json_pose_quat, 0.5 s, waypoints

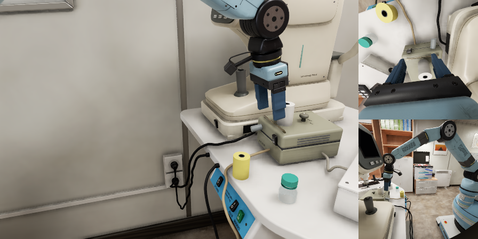R 986 39 141, 18 0 -98, 0 100 0, 66. Camera 635 -515 393, 18 90 -40, 98 -22 -5
{"arm": {"position": [0.986, 0.039, 0.141], "rotation": [0.090, 0.000, 0.996, -0.001], "gripper": 0.066}}

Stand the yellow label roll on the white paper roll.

{"arm": {"position": [0.885, -0.022, 0.080], "rotation": [0.087, -0.001, 0.996, 0.001]}}
